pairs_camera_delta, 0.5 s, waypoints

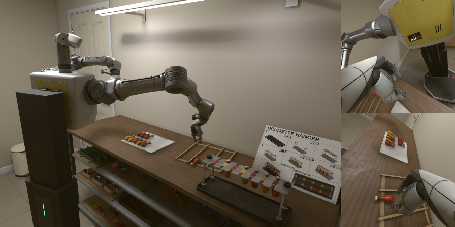R 165 166 1358, 11 99 9, -41 -4 91, 16, tips 15 28 134, 17 73 136, 7 47 80, -11 44 71. L -378 -108 1482, -2 96 27, -27 -26 93, 35, tips 14 -25 134, 25 -77 136, 7 -76 135, -11 -44 71. Base. Camera 691, 2 -96 -27

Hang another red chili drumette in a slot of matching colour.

R: position x=-30 y=+118 z=+11 rotation rx=+20.0 ry=-27.8 rz=-12.1 grip=+1 thumb thumb_x=-1 thumb_y=+0 thumb_z=+0 index index_x=+0 index_y=+0 index_z=+0 middle middle_x=+0 middle_y=+0 middle_z=+0 ring ring_x=+0 ring_y=+0 ring_z=+0 | L: position x=+0 y=+0 z=+0 thumb thumb_x=+0 thumb_y=+0 thumb_z=+0 ring ring_x=+0 ring_y=+0 ring_z=-1 | base forward=+0 left=+0 turn_left=+0.0
